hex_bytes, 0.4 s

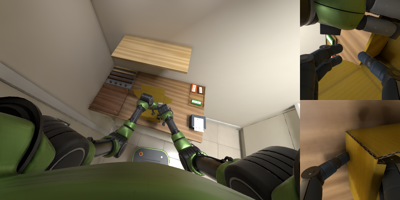R 99 956 334, -30 94 16, -92 -32 21, 3, tips 0 -8 142, 12 13 145, -12 12 145. L 109 857 394, 79 61 8, -62 79 6, 26, tips 0 22 146, 12 -20 146, -12 -21 147. Base. Head 8 61. Camera 981, 0 88 48, 100 0 0

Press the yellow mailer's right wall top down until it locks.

8047FA806800800800FFF8007FC80C8008008008007F47F4815825840800800800CAD800800800800800800800800800800800800800800
